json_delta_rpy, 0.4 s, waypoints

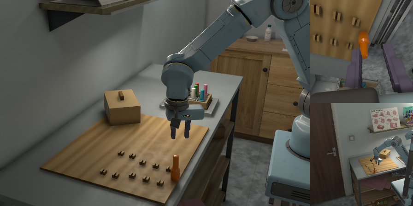R 455 283 138, 0 -1 -100, -87 -49 0, 28. Base. Camera 186 1133 634, 34 -85 -41, -93 -37 2

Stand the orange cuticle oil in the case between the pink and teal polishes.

{"arm": {"position": {"x": -7.2, "y": 45.1, "z": -18.5}, "rotation": {"roll": 0.2, "pitch": 0.0, "yaw": 0.1}}, "base": {"forward": 0.0, "left": 0.1, "turn_left": 0.0}}
